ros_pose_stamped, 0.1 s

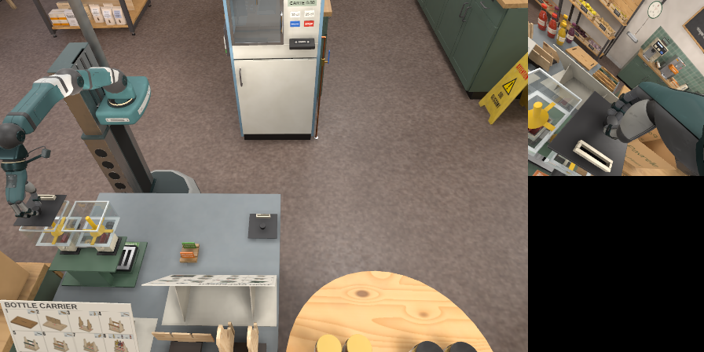R 64 -749 1189, 2 0 -100, -4 -100 0, 18, tips 15 30 124, 24 62 126, 6 63 125. Base. Camera 863 -1352 2067, -7 64 -76, 100 4 -5
pose: {position: {x: 0.0640, y: -0.7493, z: 1.1890}, orientation: {x: 1.000, y: -0.021, z: 0.011, w: 0.001}}
gripper: {position: 0.0178}
thumb: {thumb_x: 0.0152, thumb_y: 0.0297, thumb_z: 0.1243}
index: {index_x: 0.0240, index_y: 0.0619, index_z: 0.1255}
middle: {middle_x: 0.0062, middle_y: 0.0631, middle_z: 0.1250}
base: {forward: 0.0000, left: 0.0000, turn_left: 0.000}

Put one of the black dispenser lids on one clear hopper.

pose: {position: {x: 0.0648, y: -0.7491, z: 1.1893}, orientation: {x: 1.000, y: -0.021, z: 0.011, w: 0.001}}
gripper: {position: 0.0024}
thumb: {thumb_x: 0.0170, thumb_y: 0.0418, thumb_z: 0.1213}
index: {index_x: 0.0226, index_y: 0.0544, index_z: 0.1233}
middle: {middle_x: 0.0061, middle_y: 0.0588, middle_z: 0.1235}
base: {forward: -0.0276, left: 0.0000, turn_left: 0.000}
